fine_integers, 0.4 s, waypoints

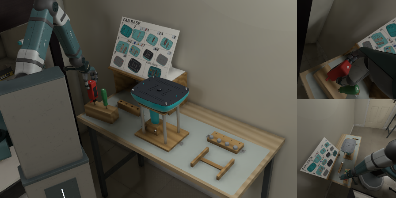R 427 -346 210, 0 0 -100, 71 -71 0, 58, tips 15 11 124, 21 84 125, 4 83 125. Base. Camera -1278 78 1194, 77 -34 -54, -45 -89 -7
42713,-34601,21030,-28992,-12040,41,5786,1506,1054,12399,2108,8354,12527,417,8327,12494,0,0,0

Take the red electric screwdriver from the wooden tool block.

42721,-34605,20121,-28991,-12071,-12,5804,1516,1031,12398,2105,8404,12527,420,8346,12498,-1,0,1
